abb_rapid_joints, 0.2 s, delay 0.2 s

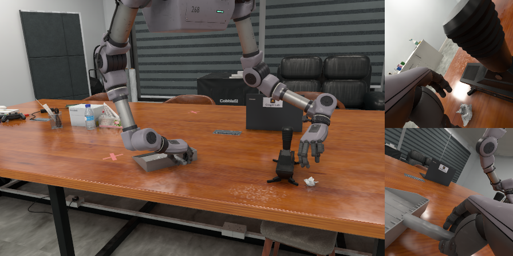R joints -53 -6 73 -101 58 37, -82 4 807, -10 41 -91, 30 88 36, 20, tips 15 30 124, 22 64 125, 5 64 125, -12 62 122, -31 60 109. L joints -3 21 68 -113 75 55, 354 235 835, 19 -9 -98, 14 99 -6, 66, tips 15 -6 125, 24 -88 125, 5 -87 126, -11 -40 66, -27 -38 60. Torso joints 630. Base. Camera 724 -779 1257, -66 70 -27, 73 68 -4
T_ROB_R: MoveAbsJ [-53.0,-5.8,72.9,-100.9,57.6,37.3], vmax, fine, tool0;
T_ROB_R: g_MoveTo 19.9;
T_ROB_R: Set_thumb [15.3,29.5,124.2];
T_ROB_R: Set_index [22.0,64.4,125.1];
T_ROB_R: Set_middle [5.0,64.5,125.1];
T_ROB_R: Set_ring [-12.1,62.3,121.9];
T_ROB_R: Set_little [-30.8,60.3,109.5];
T_ROB_L: MoveAbsJ [-2.9,20.8,68.4,-113.4,74.5,55.2], vmax, fine, tool0;
T_ROB_L: g_MoveTo 65.9;
T_ROB_L: Set_thumb [14.6,-6.4,124.8];
T_ROB_L: Set_index [24.2,-87.6,125.2];
T_ROB_L: Set_middle [5.0,-86.9,125.7];
T_ROB_L: Set_ring [-11.3,-40.0,66.1];
T_ROB_L: Set_little [-27.1,-38.1,59.5];
Set_torso [629.5];
Set_base [0.0,0.0,0.0];

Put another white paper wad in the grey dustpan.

T_ROB_R: MoveAbsJ [-53.0,-5.8,72.7,-100.7,57.7,37.2], vmax, fine, tool0;
T_ROB_R: g_MoveTo 5.3;
T_ROB_R: Set_thumb [15.9,40.4,121.3];
T_ROB_R: Set_index [21.1,57.8,123.3];
T_ROB_R: Set_middle [5.0,63.4,124.8];
T_ROB_R: Set_ring [-12.1,58.9,120.9];
T_ROB_R: Set_little [-31.2,60.1,109.5];
T_ROB_L: MoveAbsJ [-3.2,20.8,68.0,-113.5,73.7,54.8], vmax, fine, tool0;
T_ROB_L: g_MoveTo 65.7;
T_ROB_L: Set_thumb [14.7,-6.3,124.8];
T_ROB_L: Set_index [24.5,-87.6,125.2];
T_ROB_L: Set_middle [5.0,-87.0,125.7];
T_ROB_L: Set_ring [-11.3,-40.0,65.5];
T_ROB_L: Set_little [-27.2,-38.1,58.9];
Set_base [0.0,-0.1,0.0];
